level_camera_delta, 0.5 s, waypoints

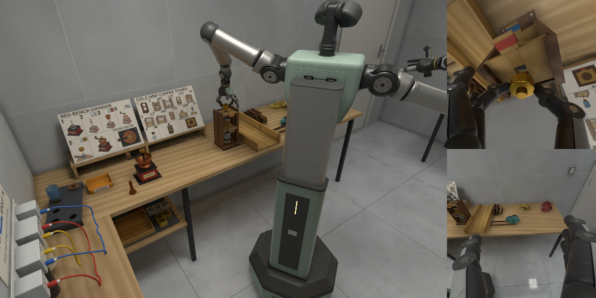R 948 429 1480, -48 34 81, 85 -6 53, 126, tips 0 -75 145, 23 74 147, 0 74 147, -23 74 147. L -5 696 1699, -1 96 27, -100 1 -6, 33, tips 0 27 144, 23 -78 145, 0 -24 145, -23 -79 144. Base. Camera 997, -2 52 85, 100 3 0

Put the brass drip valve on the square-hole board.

R500500499500500500500 L501512500501501500485t500482494i500500500m500526490r500500500 B500500500
